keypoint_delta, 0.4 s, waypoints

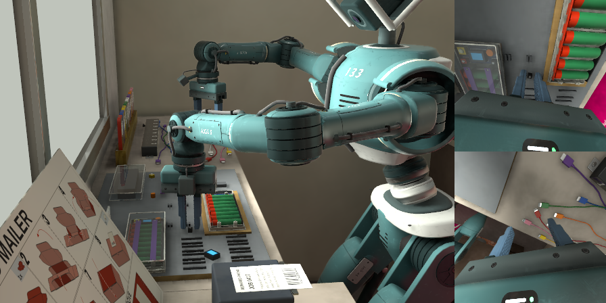R -58 353 1575, 0 100 0, -75 0 66, 70. L -79 453 1047, 1 100 0, 100 -1 -6, 17. Base. Camera 485, 0 27 96, 100 0 0

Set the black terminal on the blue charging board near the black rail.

R500499500 L500504500500500500500500500 B500500500
